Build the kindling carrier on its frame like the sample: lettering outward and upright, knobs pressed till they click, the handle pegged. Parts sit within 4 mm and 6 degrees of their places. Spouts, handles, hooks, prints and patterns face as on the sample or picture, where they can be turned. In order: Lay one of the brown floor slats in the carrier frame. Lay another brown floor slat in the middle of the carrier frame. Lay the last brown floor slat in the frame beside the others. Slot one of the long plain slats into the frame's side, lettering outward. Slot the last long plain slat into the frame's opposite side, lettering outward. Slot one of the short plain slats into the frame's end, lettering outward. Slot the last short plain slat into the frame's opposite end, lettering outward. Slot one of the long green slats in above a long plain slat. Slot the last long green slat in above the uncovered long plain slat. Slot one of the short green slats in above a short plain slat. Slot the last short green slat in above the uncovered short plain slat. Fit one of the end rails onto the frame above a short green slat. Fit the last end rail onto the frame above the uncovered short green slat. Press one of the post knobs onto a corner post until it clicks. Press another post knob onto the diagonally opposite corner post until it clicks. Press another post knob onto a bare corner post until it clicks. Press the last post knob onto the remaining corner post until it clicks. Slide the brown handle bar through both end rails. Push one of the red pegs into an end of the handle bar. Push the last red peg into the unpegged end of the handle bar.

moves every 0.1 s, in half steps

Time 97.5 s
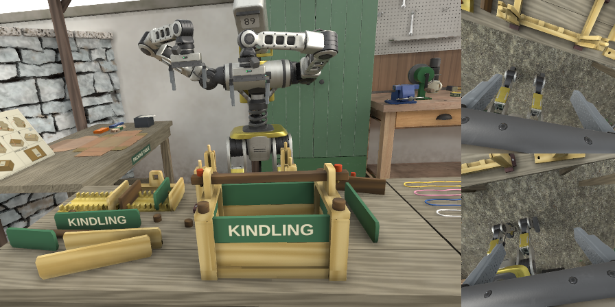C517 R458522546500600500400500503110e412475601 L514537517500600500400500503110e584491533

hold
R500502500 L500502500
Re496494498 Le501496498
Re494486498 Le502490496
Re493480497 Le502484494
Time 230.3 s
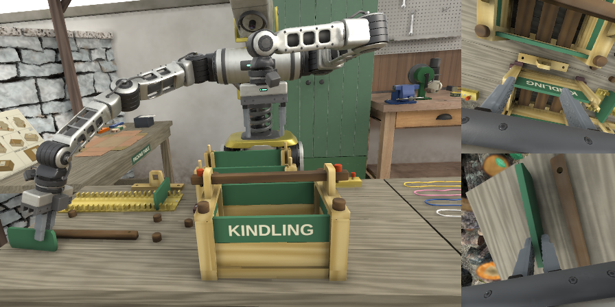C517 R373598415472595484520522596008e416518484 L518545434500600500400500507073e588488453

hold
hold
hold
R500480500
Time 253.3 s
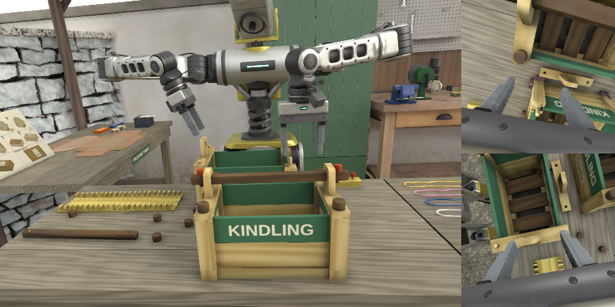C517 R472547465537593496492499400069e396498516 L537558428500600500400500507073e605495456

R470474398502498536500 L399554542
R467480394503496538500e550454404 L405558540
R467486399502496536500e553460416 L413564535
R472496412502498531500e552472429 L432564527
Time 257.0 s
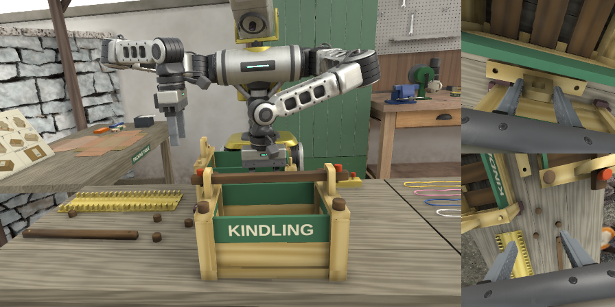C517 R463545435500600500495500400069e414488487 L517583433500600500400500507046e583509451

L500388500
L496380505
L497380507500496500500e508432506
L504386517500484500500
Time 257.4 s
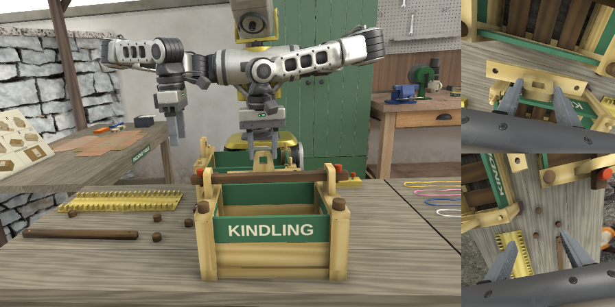C517 R463545435500600500495500400069e414488487 L516557434500600499400500505046e586496452

L512400527500470500500
L523432538500454500500
L530464548502442501500
L533488551503436499500
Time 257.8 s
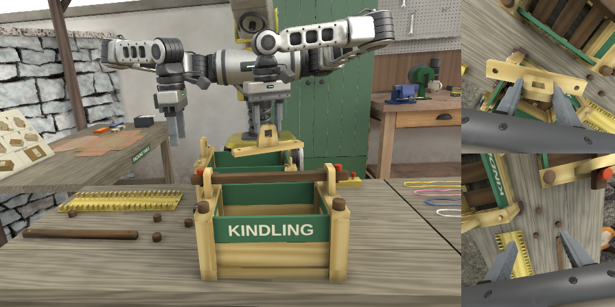C517 R463545435500600500495500400069e414488487 L522544443500600500405500469046e592486454

L533500551501434498500
L533506551500434500500e533480514
L534504552500434500500
L534504552500434500500
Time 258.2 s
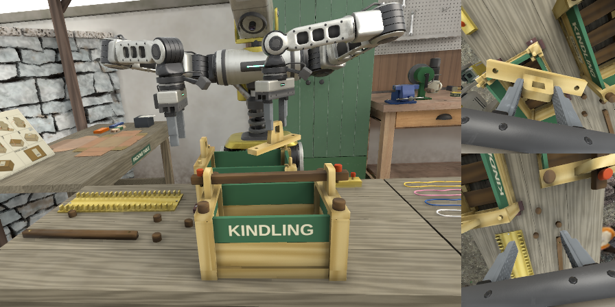C517 R463545435500600500495500400069e414488487 L529545454500600500431500428046e600482457

L533506551500434500500
L533506549500434500500
L532508548502438501500
L528512542502446501500
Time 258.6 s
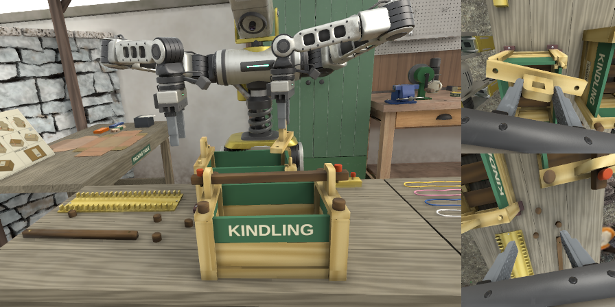C517 R463545435500600500495500400069e414488487 L536547465500600500471500404046e606481460

L523518534500456500500
L517522522501470498500e507496505
L510524513501482498500
hold
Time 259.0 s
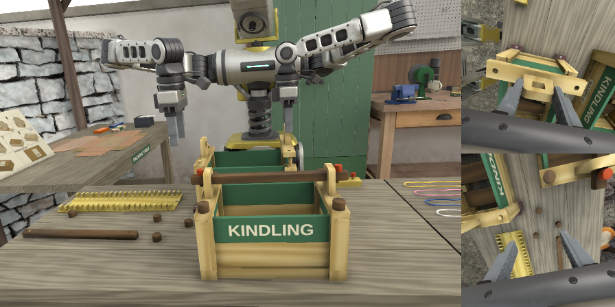C517 R463545435500600500495500400069e414488487 L539551469501600500490500400046e609480461

L500506500
hold
L500500500
hold
L504506502
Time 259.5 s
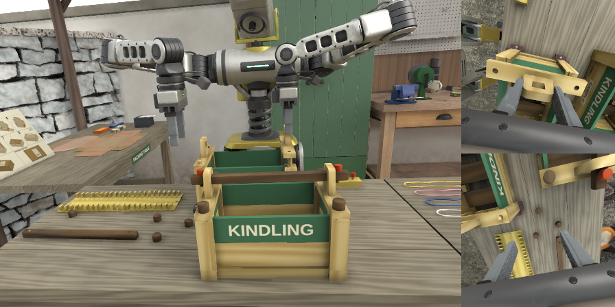C517 R463545435500600500495500400069e414488487 L539552469501600500490500400046e608481461

L506512502
L504520502
L502524501
L500526500
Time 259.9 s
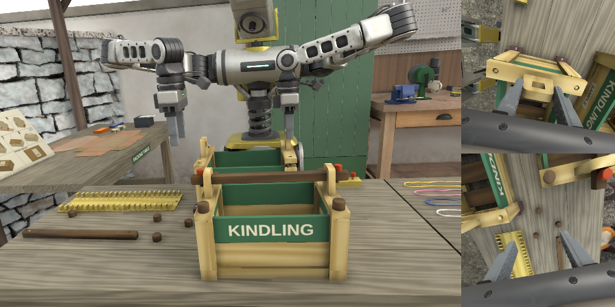C517 R463545435500600500495500400069e414488487 L540556469501600500490500400046e609483461

L500524500
L500514500
hold
L500502500
hold
L500502500500500500520
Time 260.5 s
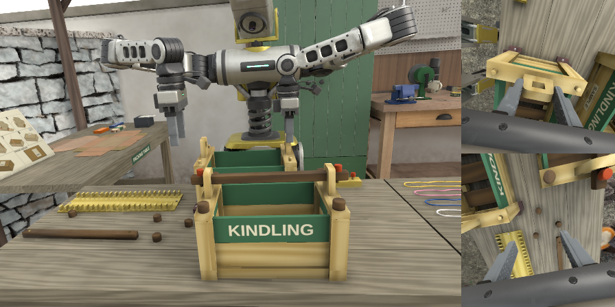C517 R463545435500600500495500400069e414488487 L540559469501600500490500400046e608484460

hold
hold
hold
hold
hold
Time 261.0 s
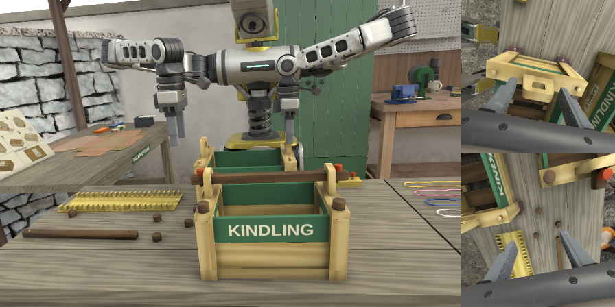C517 R463545435500600500495500400069e414488487 L540559469501600500490500400066e608485460

R500520500500500500478 L500480500
R500544500 L503460499
R498572499 L518452493500506500500
R498592499 L540456487500516500500
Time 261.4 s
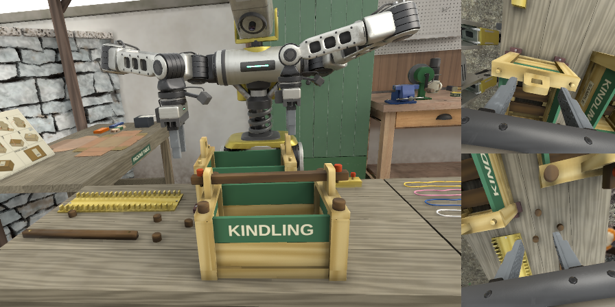C517 R462557435500600500495500400047e413491486 L542551468501600500487500401066e611482462

R500608500 L571468476500528500500
R502614501 L597482467502540501500e602520566
R502614501 L612490461502544501500e603526581
R500608500e513542484 L614492462500546500500
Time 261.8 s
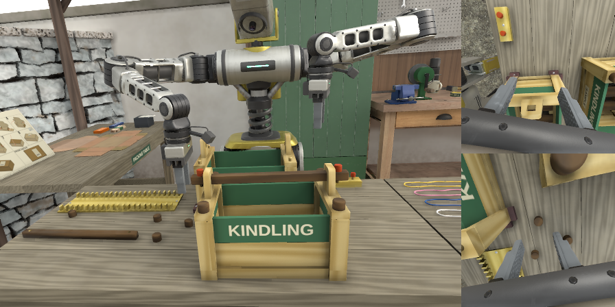C517 R463581435500600500495500400047e415502483 L563547461499600500460500409066e631485476

R500592500e515538485 L612494463498546499500
R498574499e514532487 L610494462499544497500
R500554500 L597496467501540498500
R498536499 L579496473501532498500
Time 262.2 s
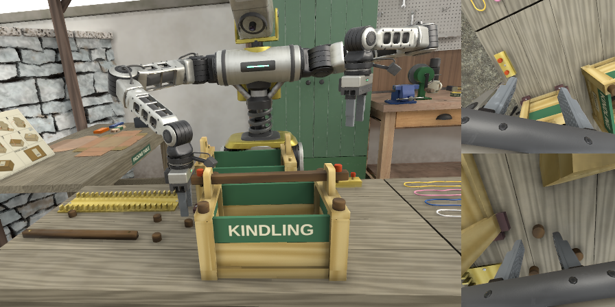C517 R463596435500600500495500400047e417508481 L585546454499600500434500425066e645493492

R500516500 L556498481499522497500
L536498487499516497500
R500500500 L517498492500508500500
L506500496
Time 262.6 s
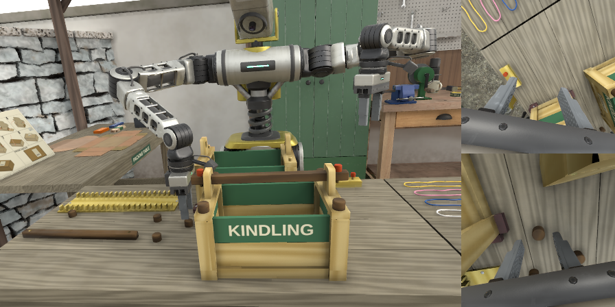C517 R463597435500600500495500400047e418510481 L592545452499600500427500432066e647495497

hold
hold
R500518500
R501536498
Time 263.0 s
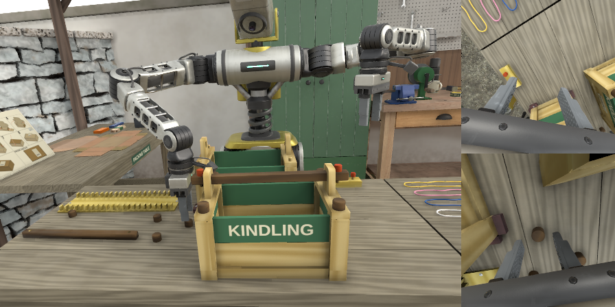C517 R463600435500600500495500400047e418510480 L592545452500600500427500432066e648495497

R501540498
R500532500
R500520500
R502510501
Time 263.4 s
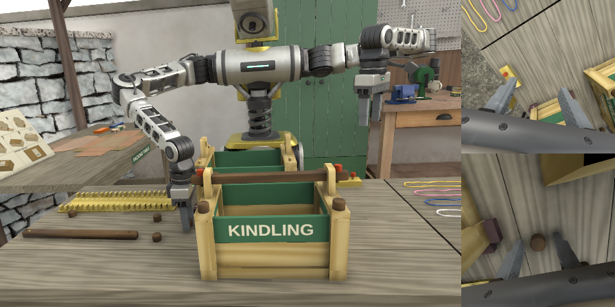C517 R463606434500600500495500400047e420514479 L592545452500600500427500432066e647495497

hold
hold
R498500499500500500460
R498500499500500500460
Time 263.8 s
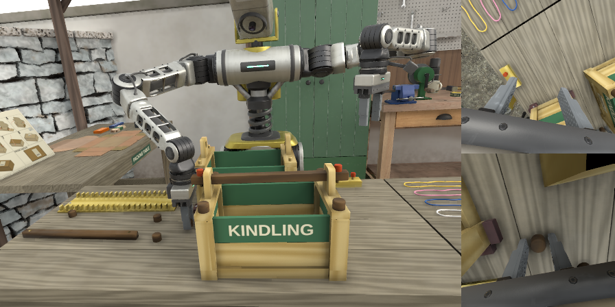C517 R463606434500600500495500400023e420514479 L592545452500600500427500432066e647495497

R500500500500500500468
hold
R500500500
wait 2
R500480500
R500458500
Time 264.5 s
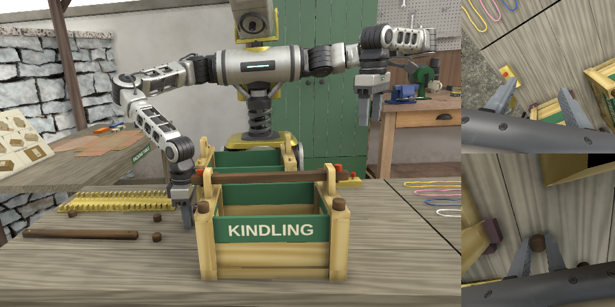C517 R463605434500600500495500400022e420514480 L592545452500600500427500432066e647495497

R502430501
R503408503500498500500
R503392508500496500500e480444517 Le500500500
R503388512500494500500e481440520
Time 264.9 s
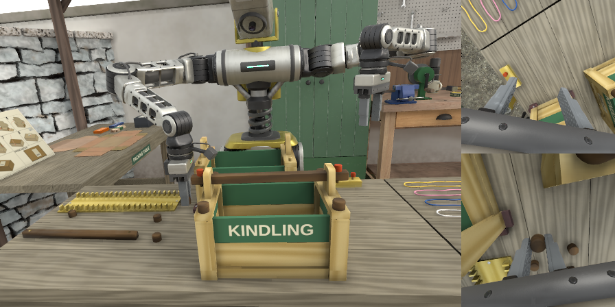C517 R463586435500600499496499400022e415504483 L592545452500600500427500432066e647495497

R508388521502490501500
R515394530502486501500
R523416547502478501500
R528442562502470501500
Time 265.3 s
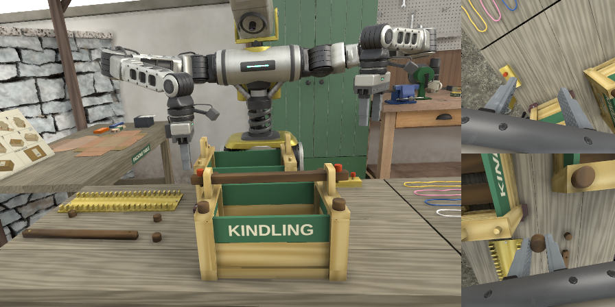C517 R466564442500600500508500400022e412494487 L592545452500600500427500432066e647495497

R530470567500468500500
R528492562500470500500
R519510541500480500500
R511518520503490499500
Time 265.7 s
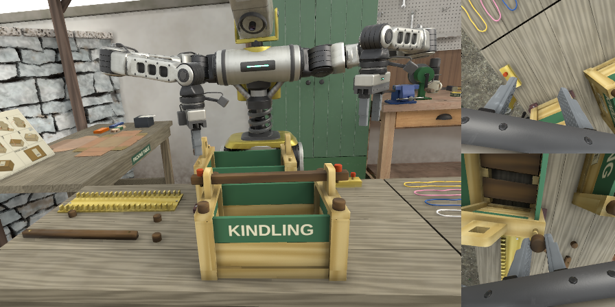C517 R472561454499600499528499404022e410493490 L592545452500600500427500432066e647495497

R503516508503496499500
hold
hold
hold
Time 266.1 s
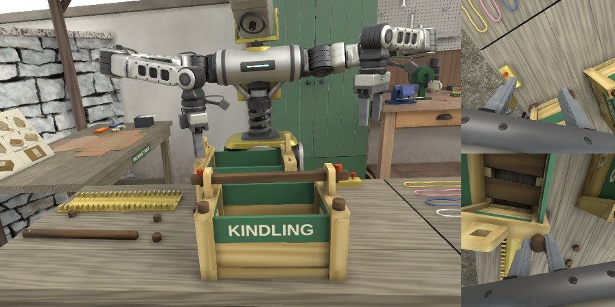C517 R472563455500600500530500404022e410494489 L592545452500600500427500432066e647495497

R501508498
R501518498
R501520498
R501516498
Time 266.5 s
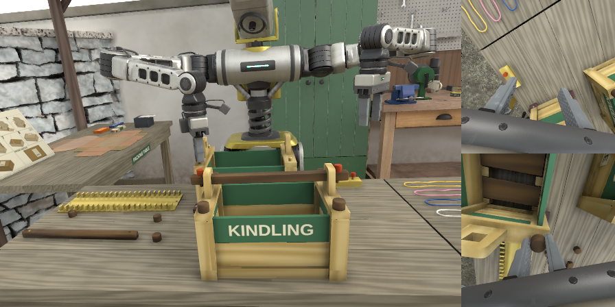C517 R472566455500600500529500404022e411495489 L592545452500600500427500432066e648495497

hold
hold
R500500500
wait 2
R500508500
R500516500
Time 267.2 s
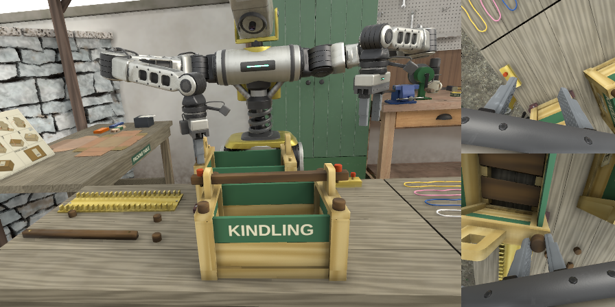C517 R472567455500600500529500404022e411496488 L592545452500600500427500432066e648495497

R500516500
R500518500
hold
hold
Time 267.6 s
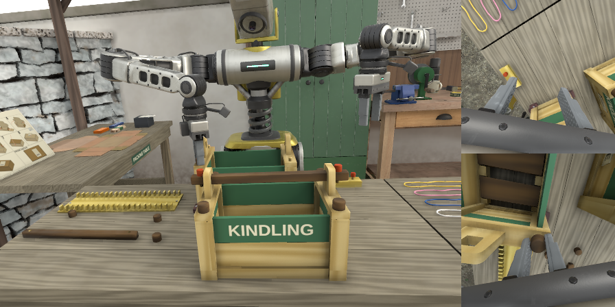C517 R472568455499600500529500404022e411496488 L592545452500600500427500432066e647495497

R500516500
hold
R500508500e500496500
R500502500
R500500500
hold
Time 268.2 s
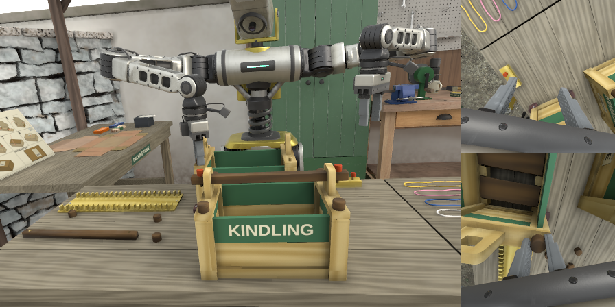C517 R472568455500600500529500404022e411496488 L592545452500600500427500432066e648496497

hold
hold
R500500500500500500519
hold
hold
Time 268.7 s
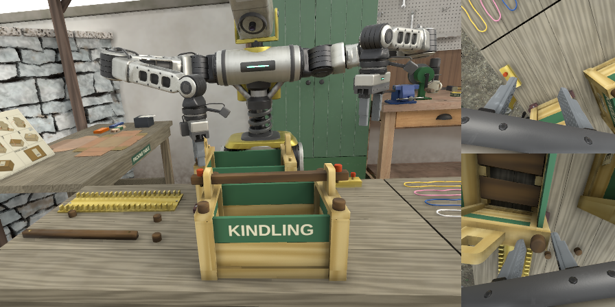C517 R472568455500600500529500404041e411496488 L592545452500600500427500432066e647496497

hold
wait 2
R500478500
R496456498500498500500
R478450501500492500500
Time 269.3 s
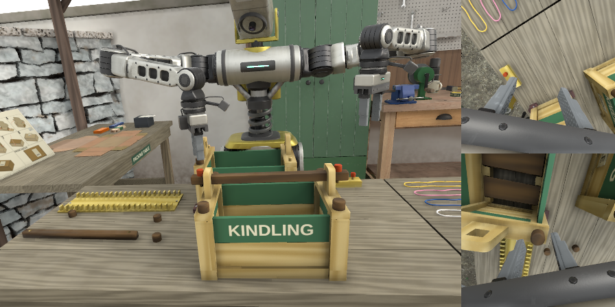C517 R472562455500600500531500405041e410494489 L592545452500600500427500432066e647496497

R453460504500484500506
R419486502500474500500
R393514502500464500500
R382534506500460500500e458524582
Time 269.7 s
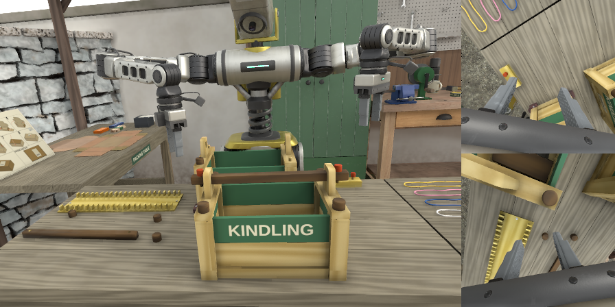C517 R453561456500600500550500413047e402496502 L592545452500600500427500432066e648496497

R382544506500460500500
R385548505500460500500
R385552505501460503500
R385550505499460502500
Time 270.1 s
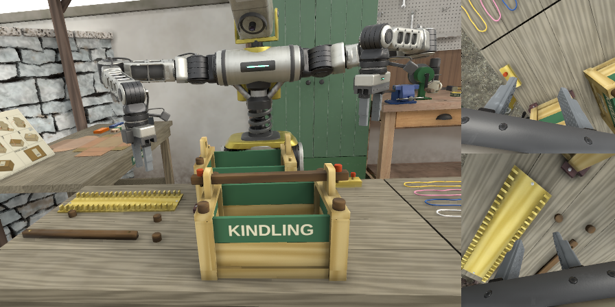C517 R428571457500600500573500432047e396501518 L592545452500600500427500432066e648496497

R385548505500460500500
R385550505500458500500
R385550505499458502500
R385550505499460502500
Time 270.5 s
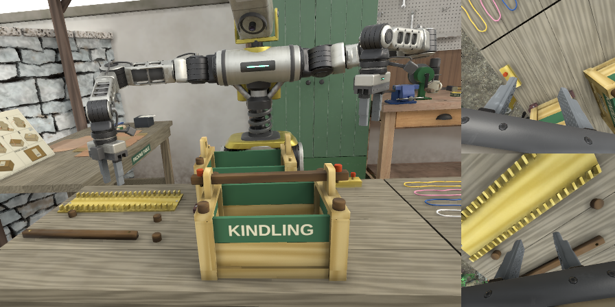C517 R403582458500600500590500456047e394504526 L592545452500600500427500432066e648496497

R385550505500460500500
R387550504500460500500e501504483
R392546504499462502500e504502476
R403538502497466501500e505506467
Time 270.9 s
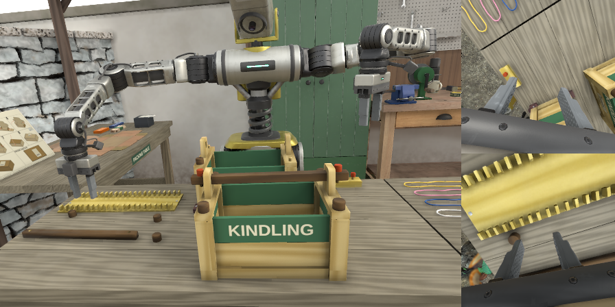C517 R379592459500600500598500483047e395506523 L592545452500600500427500432066e648495497

R420534503499472502500
R443526502499478502500
R463516500499486502500
R483506499
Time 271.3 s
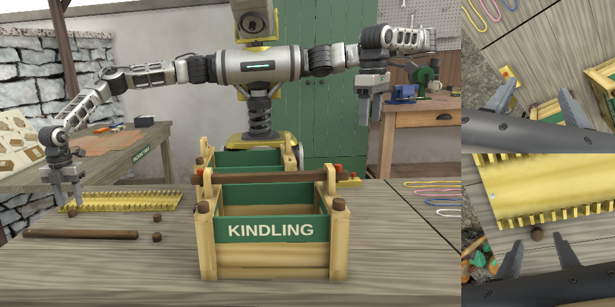C517 R368597460500600500600500496047e396508517 L592545452500600500427500432066e648495497

R496502500500498500500
hold
hold
R501518498
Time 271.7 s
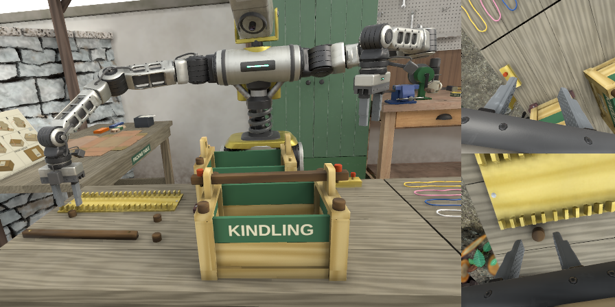C517 R367598460500600500600500497047e396508516 L592545452500600500427500432066e648495497

R501536498
R501542498
R500534500
R500520500
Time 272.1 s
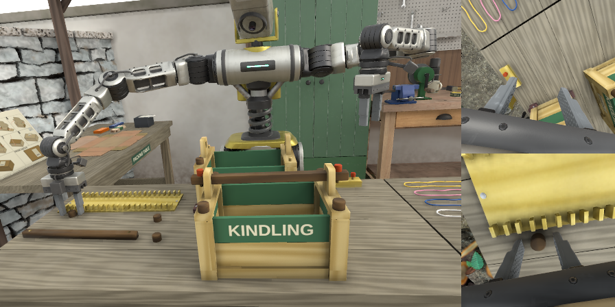C517 R367606459500600500600500497047e398512513 L592545452500600500427500432066e648495497

R500508500
hold
R500500500
R500500500500500500460
R500500500500500500460
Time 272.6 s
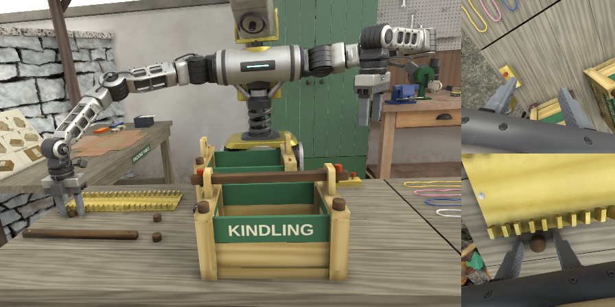C517 R367606459500600500600500497042e398512512 L592545452500600500427500432066e648495497

R500500500500500500460
R500500500500500500490
R500500500500500500490
R500500500500500500490
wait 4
R500478500
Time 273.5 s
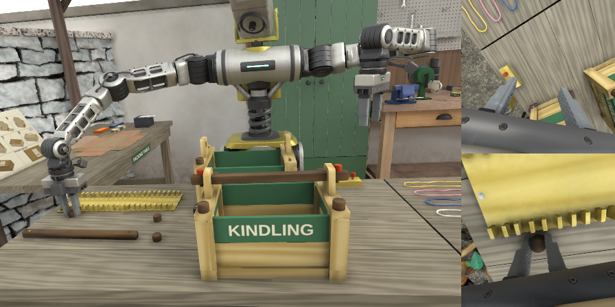C517 R368606459500600500600500497022e398512512 L592545452500600500427500432066e647495497

R500452500
R504422500500498500500
R513400499500496500500
R526388496500494500500
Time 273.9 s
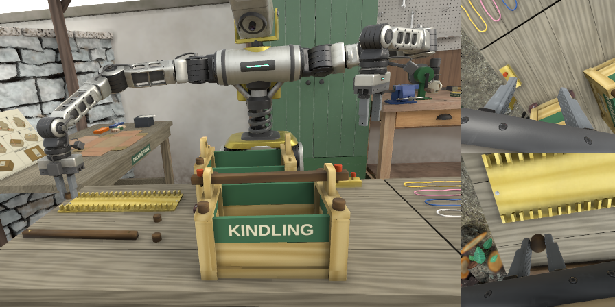C517 R369587459500600499600500499022e395506520 L592545452500600500427500432066e647495497

R539388495501492498500
R560396493503486499500
R577410492502482501500
R596432489500478500500
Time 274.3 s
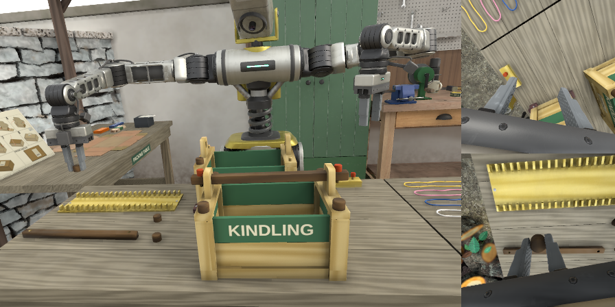C517 R383566457499600499600501510022e394503528 L592545452500600500427500432066e647495497

R612454487501474498500
R619476486501472498500
R622488485501470498500e505486472
R624492485501470498500e507484459
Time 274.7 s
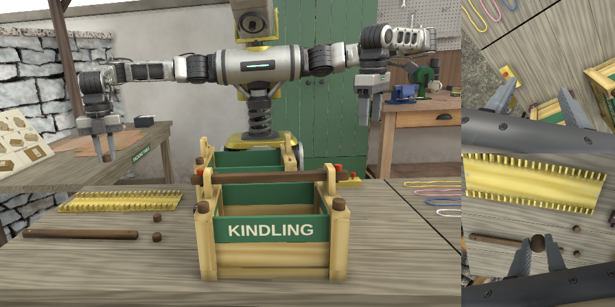C517 R409561454499600500595501531022e394501526 L592545452500600500427500432066e647495497

R624492485501470498500e510482452
R625494488501470498500
R624492490500470500500
R623492496500470500500
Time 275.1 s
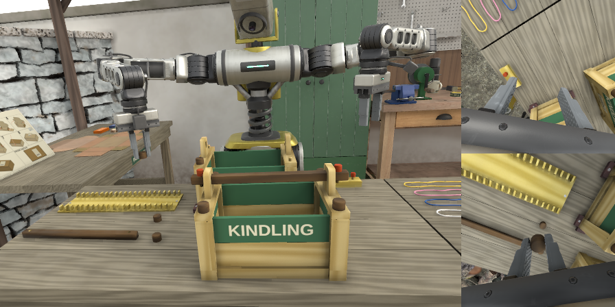C517 R436559452499600500586501551022e397498514 L592545452500600500427500432066e647495497

R623492502501470498500
R623492511501470498500e532480431
R623492518501470498500e540476428
R621490523501470498500e543476429
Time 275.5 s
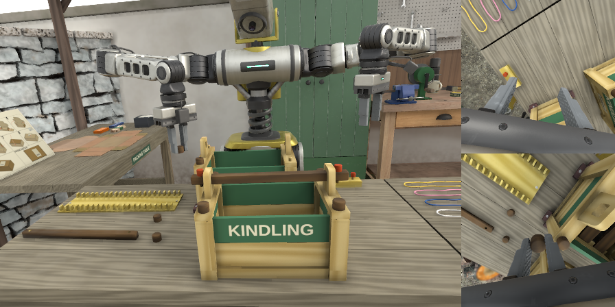C517 R462558455499600500572500569022e404493499 L592545452500600500427500432066e647495497

R618490529501470498500e553480427
R618492535498470499500e559480427
R615492541498472499500e567482429
R612492548501472498500e577480433
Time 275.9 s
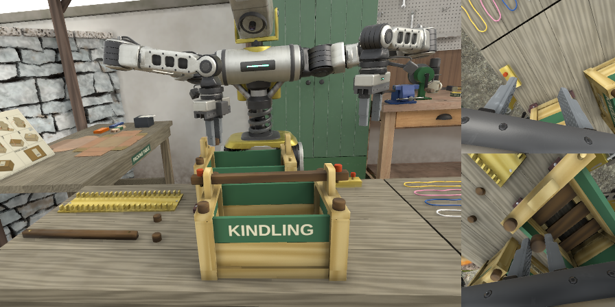C517 R487556463499600499556501583022e417489483 L592546452500600500427500432066e647495497

R612492552501470498500
R610490553501470498500
R609492555501472498500
R609494555500472500500
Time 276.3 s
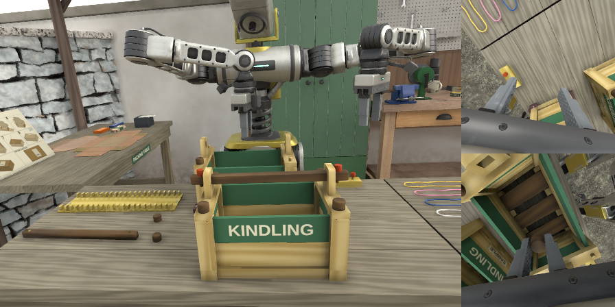C517 R511554475500600500536500593022e438485470 L592545452500600500427500432066e647495497

R612496554500470500500
R610502553501470498500
R604512551501474498500
R584524542501478498500
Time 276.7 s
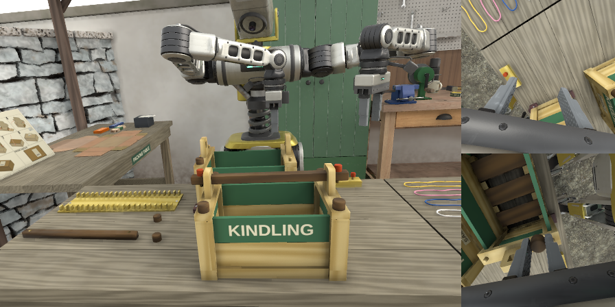C517 R534555486500600500516500599022e465485463 L592545452500600500427500432066e647495497

R563536531501484498500
R536538518500490500500
R515532506
R504518500
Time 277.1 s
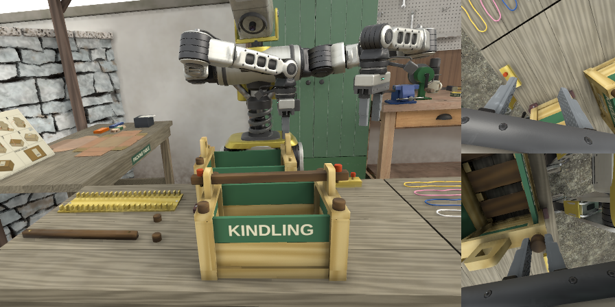C517 R541563489500600500510500600022e476490462 L592545452500600500427500432066e647495497

R500506500
hold
R498500499
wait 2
R500508500e502496501
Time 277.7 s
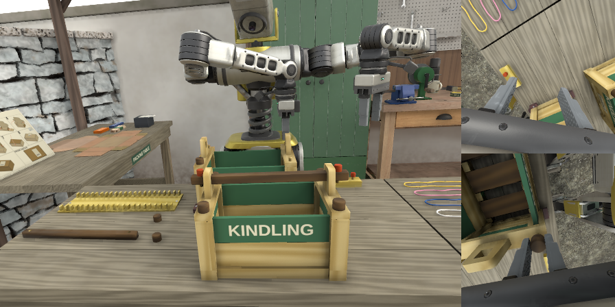C517 R541563489500600500510500600022e476490462 L592545452500600500427500432066e647495497

R500518500
R501518498
R500514500501500498500
R500508500
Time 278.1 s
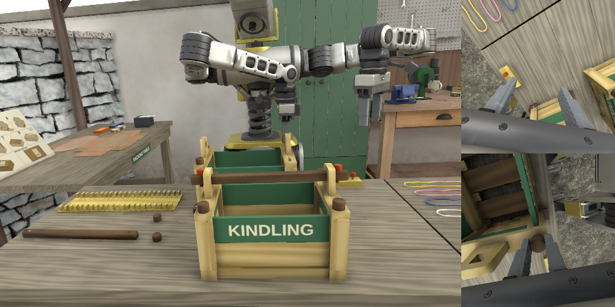C517 R541566489500600500510500600022e477491462 L592545452500600500427500432066e647495497

R500508500
hold
hold
R500508500
